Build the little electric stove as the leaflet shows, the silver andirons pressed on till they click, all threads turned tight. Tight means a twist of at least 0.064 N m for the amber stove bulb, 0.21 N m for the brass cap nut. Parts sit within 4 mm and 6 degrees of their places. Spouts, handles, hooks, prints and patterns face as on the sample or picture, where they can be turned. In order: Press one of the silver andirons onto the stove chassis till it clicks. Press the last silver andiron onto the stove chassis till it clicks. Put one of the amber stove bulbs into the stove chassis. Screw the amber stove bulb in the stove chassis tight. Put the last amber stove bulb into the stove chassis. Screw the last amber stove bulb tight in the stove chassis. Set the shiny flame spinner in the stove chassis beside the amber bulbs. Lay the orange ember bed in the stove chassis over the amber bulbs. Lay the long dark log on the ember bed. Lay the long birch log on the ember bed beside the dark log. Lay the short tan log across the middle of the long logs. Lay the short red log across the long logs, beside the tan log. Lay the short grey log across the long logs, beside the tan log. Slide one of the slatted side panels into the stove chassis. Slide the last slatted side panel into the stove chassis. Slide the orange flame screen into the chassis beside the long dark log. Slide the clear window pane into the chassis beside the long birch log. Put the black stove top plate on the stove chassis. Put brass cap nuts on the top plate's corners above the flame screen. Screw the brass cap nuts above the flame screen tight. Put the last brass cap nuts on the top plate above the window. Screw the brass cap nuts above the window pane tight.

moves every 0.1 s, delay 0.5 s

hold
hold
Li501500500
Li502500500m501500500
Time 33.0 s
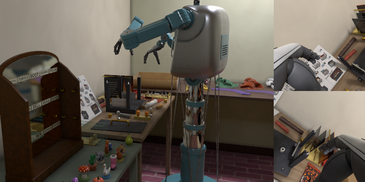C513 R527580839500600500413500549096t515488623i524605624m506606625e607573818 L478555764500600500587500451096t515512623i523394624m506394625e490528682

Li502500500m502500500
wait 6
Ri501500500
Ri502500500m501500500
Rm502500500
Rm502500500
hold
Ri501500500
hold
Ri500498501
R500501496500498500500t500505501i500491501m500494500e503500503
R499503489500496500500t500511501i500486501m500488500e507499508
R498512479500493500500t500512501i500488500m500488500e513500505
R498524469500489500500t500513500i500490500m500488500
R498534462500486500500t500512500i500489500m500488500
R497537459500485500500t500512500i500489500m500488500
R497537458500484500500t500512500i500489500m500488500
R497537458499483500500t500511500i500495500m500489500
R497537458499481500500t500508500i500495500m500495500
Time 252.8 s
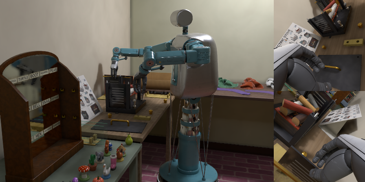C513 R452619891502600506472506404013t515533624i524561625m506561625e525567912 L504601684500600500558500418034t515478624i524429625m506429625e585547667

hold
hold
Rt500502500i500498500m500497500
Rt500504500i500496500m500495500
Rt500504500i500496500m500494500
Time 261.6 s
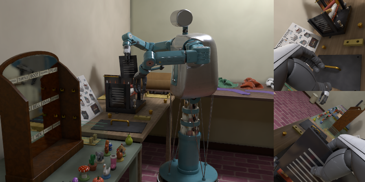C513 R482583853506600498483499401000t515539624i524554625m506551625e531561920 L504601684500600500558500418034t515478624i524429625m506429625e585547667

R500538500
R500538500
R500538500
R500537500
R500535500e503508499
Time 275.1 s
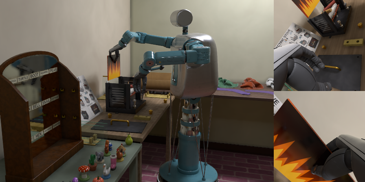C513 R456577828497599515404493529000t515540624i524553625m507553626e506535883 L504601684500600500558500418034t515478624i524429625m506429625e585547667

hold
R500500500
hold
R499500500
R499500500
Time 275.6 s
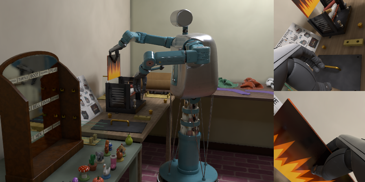C513 R456576828497599515405493529000t515540624i524553625m507553626e506535883 L504601684500600500558500418034t515478624i524429625m506429625e585547667

R500502500
R501503500
R501504502
R501505503
hold
hold
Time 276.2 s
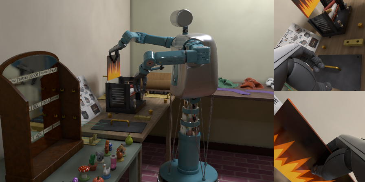C513 R456577828497599515405493529000t515540624i524553625m507553626e506535883 L504601684500600500558500418034t515478624i524429625m506429625e585547667

hold
R500500500
R500502500
R500505500
R500506499
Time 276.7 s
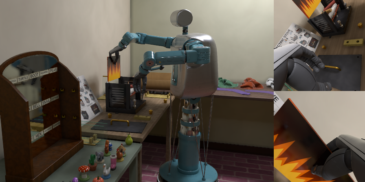C513 R456579829497599515405493529000t515540624i524553625m507553626e506537884 L504601684500600500558500418034t515478624i524429625m506429625e585547667

hold
R500501500
hold
hold
R500506497502500500500
R501513495503500499500
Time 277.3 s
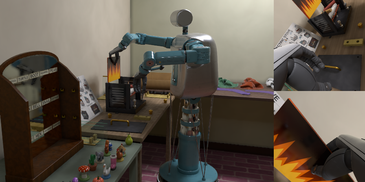C513 R456581829497599515405493529000t515540624i524553625m507553626e506538884 L504601684500600500558500418034t515478624i524429625m506429625e585547667

R501524495503500499500
R500532497e498513496
R500538499501500500500e498516496
R500540500e499518498
R500542500e500521499
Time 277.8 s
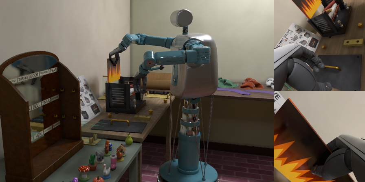C513 R456583828498599517405493529000t515540624i524553625m507553626e505538883 L504601684500600500558500418034t515478624i524429625m506429625e585547667

R500542500e500521497
R500542500e501521497
R500539500e501520496
R501530500t502523490i497489495
R501520499
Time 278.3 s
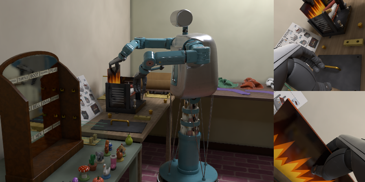C513 R456601827498598519405493529000t515540624i524553625m507553626e504546880 L504601684500600500558500418034t515478624i524429625m506429625e585548667

R500513500
R500509500
R500505500
hold
hold
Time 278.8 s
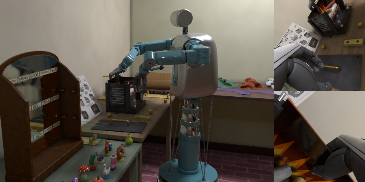C513 R456621827498598519405493529000t515540624i524553625m507553626e505556878 L504601684500600500558500418034t515478624i524429625m506429625e585547667

Rt501512496i498494498m499494497
Rt499500500i500499500m500499500
Rt500499500i500501500m500501500
Rt500499500i500502500m500502500
Rt500499499i500502499m500502499
Rt500498500i500503500m500503500
Rt500494500i500506500m500506500
Rt501495500i500505500m500505500
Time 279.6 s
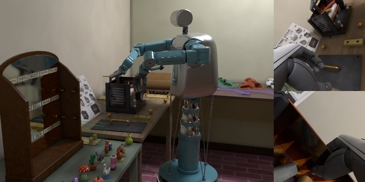C513 R456624827498598519405493529000t515539625i524554625m507554626e505559878 L504601684500600500558500418034t515478624i524429625m506429625e585547667

Ri500503500
hold
R500496500t500499500i500502500m500501500
R500488500
R500478500
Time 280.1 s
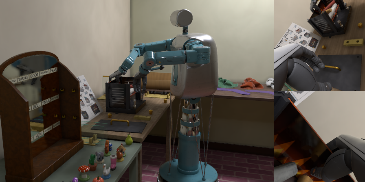C513 R456624827498598519405493529008t514536624i524558625m507558626e505559878 L504601684500600500558500418034t515478624i524429625m506429625e585547667

R500471500
R500467500e499480504
R500465501500499500500
R499470509500493499500
R499480521500484499500
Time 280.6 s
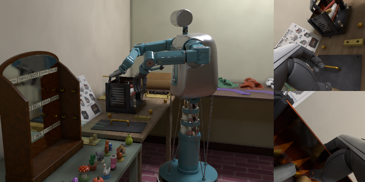C513 R456622827498598519405493529015t515532624i524562625m507562626e505558878 L504601684500600500558500418034t515478624i524429625m506429625e585547667

R499489532499477499500t500499500i500501500m500501499
R499494537499473500500
R499496538499472500500m500501500
R500496540500472499500t500499500e535494551
R501495544500473499500e538493546
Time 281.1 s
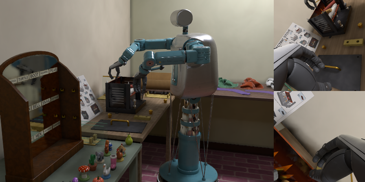C513 R456606828498598519404493525016t515532624i524563625m507562626e505549882 L504601684500600500558500418034t515478624i524429625m506429625e585547667

R502494547499473499500e542495543
R503495549499473499500e541497536
R502497549500473499500
R501499548500474500500
R501502547500474500500
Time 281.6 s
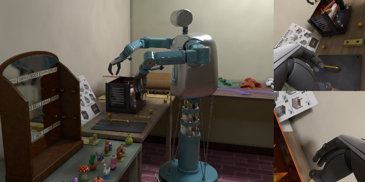C513 R455602847491598515402494479018t515531624i524563625m507563625e518546909 L504601684500600500558500418034t515478624i524429625m506429625e585547667

R501506547500474499500
R500509548500473499500
R500512547500473499500
R500515545500473499500
R500517537500477500500
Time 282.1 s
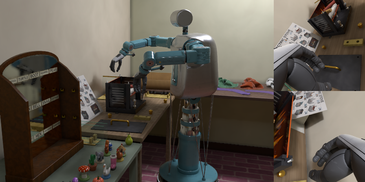C513 R456600871486599509423495437018t515530624i524563625m507563625e538545926 L504601684500600500558500418034t515478624i524429625m506429625e586548667

R500519523500485500500
R500517510
R500510503501498500500
hold
hold
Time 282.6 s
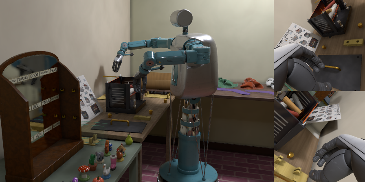C513 R456605896486599501459495409018t515530624i524563625m507563625e539549927 L504601684500600500558500418034t515478624i524429625m506429625e586548667

R500507499
R499515499501500500500e497503498
R499525499e495505496
R500530500
R501531501
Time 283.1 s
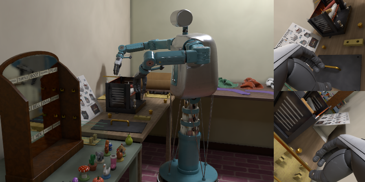C513 R456611902485599499472495404018t515530624i524563625m507563625e536552925 L504601684500600500558500418034t515478624i524429625m506429625e586548667

R500527500
R499520500
R500516500
R501509500
hold
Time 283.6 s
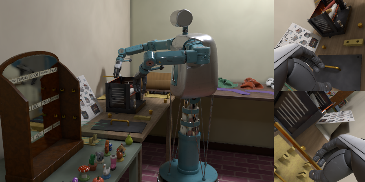C513 R456620902485599500472496404018t515530624i524563625m507563625e534555923 L504601684500600500558500418034t515478624i524429625m506429625e586547667

R500500500
Rt500503500i500498500m500497500
Rt500505500i500496500m500495500
Rm500495500
Rt500504500i500496500m500495500
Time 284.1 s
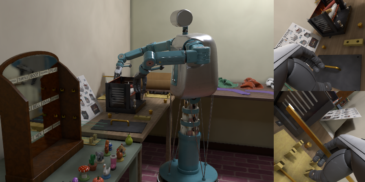C513 R456630902485599500472496404018t515530624i524563625m507563625e532560921 L504601684500600500558500418034t515478624i524429625m506429625e586548667

Rt500504500i500496500m500495500
Rt500504500i500496500m500495500
Rt500504500i500495500m500494500
Rt500501500i500495500m500499500
Rt500499500i500495500
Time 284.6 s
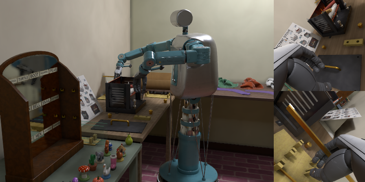C513 R456630902485599500472496404010t515535624i524560625m507558625e532560921 L504601684500600500558500418034t515478624i524429625m506429625e585548667

Rt500505498i499499499m499496498
Rt501513496i498497498m499492497
Rt502520493i498495497m499490496
Rt502520493i498493497m499490495
Rt502518493
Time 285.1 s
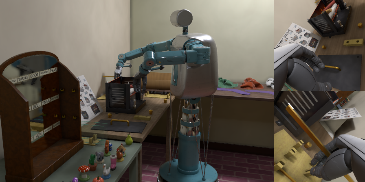C513 R456630902485599500472496404002t515537625i524554626m507554626e532560921 L504601684500600500558500418034t515478624i524429625m506429625e586548667

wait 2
R500491500
R500481500
R499469500500501500500
R501461498
R505455491500505500500
R509452485500509500500e522477516
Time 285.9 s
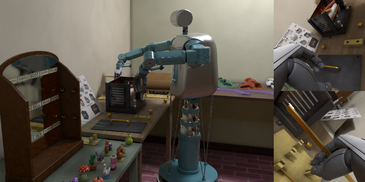C513 R456630902485599500472496404000t515539624i523553625m507553626e532560921 L504601684500600500558500418034t515478624i524429625m506429625e586548667

R513451480499512500500e526478516
R514450477499514500500e526481514
R515451475499515500500
R515452474499515500500
R516453474499516500500
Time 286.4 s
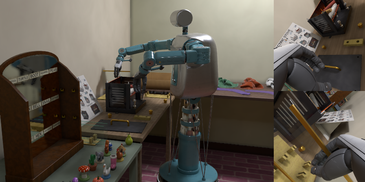C513 R456615901486599501469496405000t515539624i523554625m507553626e537553925 L504601684500600500558500418034t515478624i524429625m506429625e586548667

R516453472499517500500t500517493m499490494
R516456469499518500500
R516459465499520500500
R516467461499521500500
R516475458499523500500
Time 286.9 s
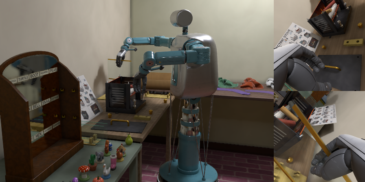C513 R464591889486599504447496415000t516539624i523554625m507552626e548544932 L504601684500600500558500418034t515478624i524429625m506429625e585548667

R514488456499523500500e474482485
R512498455499523500500
R512505454499524500500
R513507453499524500500
R515505451499523500500
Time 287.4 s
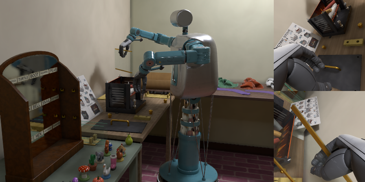C513 R472570873487599508422495437000t516539624i523554625m508552625e549540932 L504601684500600500558500418034t515478624i524429625m506429625e586548667

R517502450499523500500e455475445
R519498450500523500500
R520496450500523500500e467470430
R520496452499521501500e481463429
R519498458500519501500e493462434
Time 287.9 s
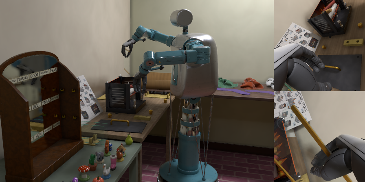C513 R479569850491599512404494474000t516539624i523554625m508552625e531531920 L504601684500600500558500418034t515478624i524429625m506429625e585547667

R514502470500514500500e500472451
R508506483500508500500i499493497m497490494e501486470
R503507494499504500500e502493487
R501506499e502495495
R500504499e501498498
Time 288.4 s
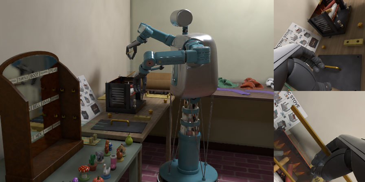C513 R489569824496599515401493514000t516539624i523554625m508552625e513516887 L504601684500600500558500418034t515478624i524429625m506429625e585547667

Re501498499
hold
hold
hold
R500499500501498500500t499517493m500491495
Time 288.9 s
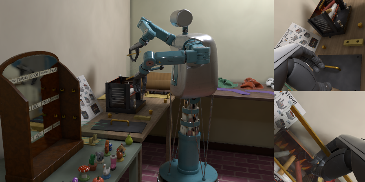C513 R494572816497599515404493529000t515539624i523554625m506552625e513508872 L504601684500600500558500418034t515478624i524429625m506429625e585547667

R500500500501497500500
R501501499501496500500
R501501499501495499500
R501501499501495499500
R501501500501496500500
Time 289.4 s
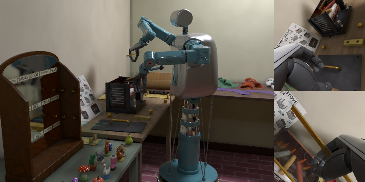C513 R494573816497599515404493528000t515539624i523554625m505552625e513508872 L504601684500600500558500418034t515478624i524429625m506429625e585547667

R501501499501496500500
R501501499501496500500
R500501499
R500502500
R500502500
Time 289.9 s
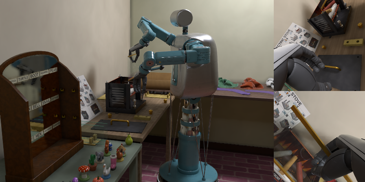C513 R494574816497599517403493521000t515539624i523554625m506552625e513508872 L504601684500600500558500418034t515478624i524429625m506429625e585547667

R500502500
R500501500
R501501500
hold
hold
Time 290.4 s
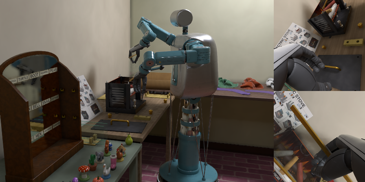C513 R494575815496598518402493516000t515539624i523554625m506552625e513509873 L504601684500600500558500418034t515478624i524429625m506429625e585547667

hold
R499499500500501500500
R498499500500502499500
Rt499517493i499494498m499490495
R500499499500501500500
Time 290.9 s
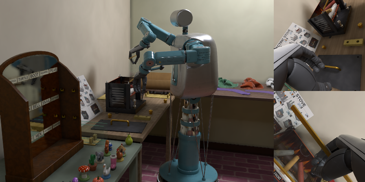C513 R494576815496598518402493516000t515539624i523554625m506552625e512510872 L504601684500600500558500418034t515478624i524429625m506429625e585547667

hold
hold
hold
hold
hold
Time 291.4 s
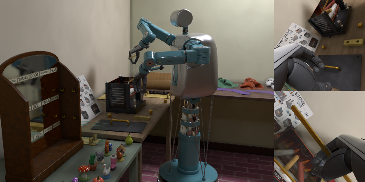C513 R493577816497598518402494518000t515539624i524554625m506552625e512510872 L504601684500600500558500418034t515478624i524429625m506429625e585547667

R499498501501500500500
hold
hold
R500498500
hold
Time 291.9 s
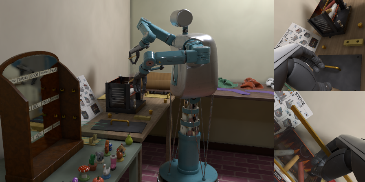C513 R493577815497598518402494519000t515539624i524554625m507552626e512510872 L504601684500600500558500418034t515478624i524429625m506429625e585547667

hold
hold
R500500499
hold
R500502499
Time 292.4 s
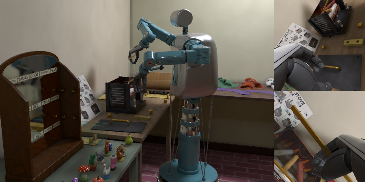C513 R493577816497598519402493518000t515539624i524554625m507552626e512510872 L504601684500600500558500418034t515478624i524429625m506429625e585547667

R500503499500501500500
R500504498
R499503497
hold
hold
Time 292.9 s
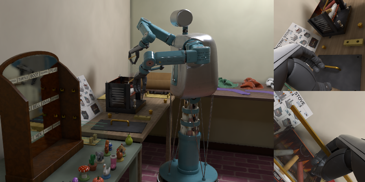C513 R493577815497598519402493518000t515539624i524554625m507552626e512510872 L504601684500600500558500418034t515478624i524429625m506429625e585547667

hold
R501500500
R501502500
R500505500
R500505499
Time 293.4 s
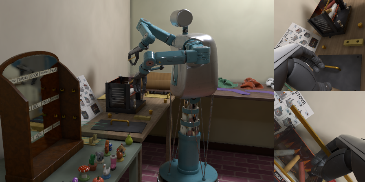C513 R493579815497598519402493519000t515539624i524554625m507552626e511511870 L504601684500600500558500418034t515478624i524429625m506429625e585547667

R500503499
hold
hold
hold
R502505503498500500500
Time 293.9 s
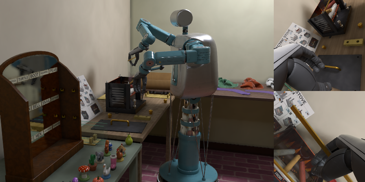C513 R493580815497598519402493519000t515539624i524554625m507552626e511512870 L504601684500600500558500418034t515478624i524429625m506429625e585547667

R503512505496500501500
R503523505496500501500
R501530503497500501500t498516494m499489494e493516500
R501537501e492519492
R501540500e491523489
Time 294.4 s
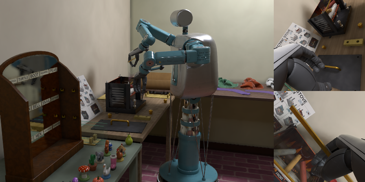C513 R493581814497598519402493519000t515539624i524554625m507552626e510512869 L504601684500600500558500418034t515478624i524429625m506429625e585547667

R501542500e491525488
R500541500e492526490 Le499500500
R500540500e493527490
R500538500e494532493
R501530500e495532500
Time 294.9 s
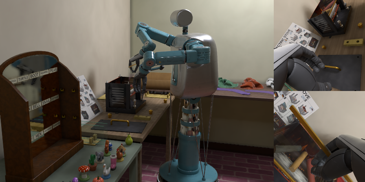C513 R493595816496599514402493520000t515539624i524554625m508552625e507519870 L504601684500600500558500418034t515478624i524429625m506429625e585547667

R500520500t499517494m497488494e498524500
R500512500
R501507500
R501504500
hold
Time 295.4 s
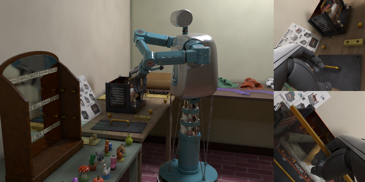C513 R493617816496599514402493520000t515539624i524554625m509552625e503534865 L504601684500600500558500418034t515478624i524429625m506429625e585548667

hold
R500501500t499509497i500497499m498494497
Rt500499500i500499500m500499500
Ri500501500m500501500
Rt500499500i499502500m500502500
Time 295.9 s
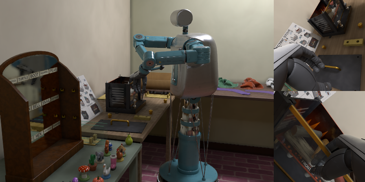C513 R493624816496599514402493520000t515539625i524553625m509552626e502542865 L504601684500600500558500418034t515478624i524429625m506429625e585547667

Rt500498500i500503500m500502500
Rt500498500i500503500m500503500
Rt499494500i500506500m501510499
Rt499497499i500504500m499508499
Rm498505499
Ri500501500m499501500
R500495500t500499500i500502500m499502501 L498501501500498500500
R500486500m499501500 L493502504500494500500
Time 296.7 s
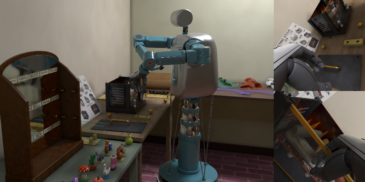C513 R494624816496599514402493520006t516535625i524557625m509555626e502542865 L504601684500600500558500418034t515478624i524429625m506429625e585547667

R500476500m499501500 L486510508500488500500
R500468500m499500500 L478522513500481500500
R498464502500499500500e504475511 L473532517500475500500
R494465506500497500500e506473518 L470536518500472500500
R486473516499492499500e510477533 L471536517500472500500
